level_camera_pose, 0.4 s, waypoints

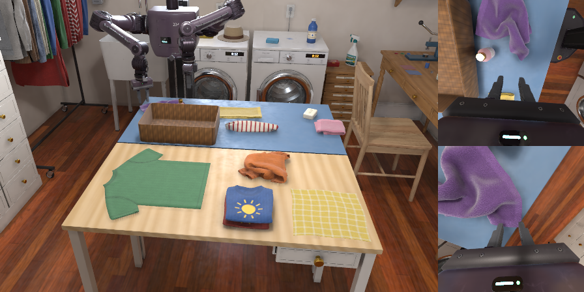R -412 823 1862, 0 100 0, -88 0 -48, 33. L -154 722 1842, 1 100 0, 9 0 100, 33. Base. Camera 870, 0 51 86, 100 0 0
R397706715500600500412500452033 L462680710501600500509500600033 B500500500

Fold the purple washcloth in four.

R396713715500600500410500456033
